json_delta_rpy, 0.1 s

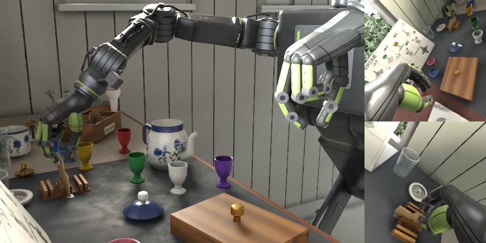R 677 -223 82, 8 -2 -100, 98 -19 8, 12, tips 15 33 124, 24 60 125, 6 60 125, -10 40 66, -21 39 60. L 523 277 232, 0 0 -100, -76 65 0, 13, tips 15 -33 125, 24 -60 125, 6 -61 126, -10 -40 66, -21 -39 60. Base. Camera 982 597 363, -59 -77 -25, -79 61 -1

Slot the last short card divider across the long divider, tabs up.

{"right": {"position": {"x": -0.1, "y": -0.6, "z": -2.9}}, "left": {"grip": 0.14}}
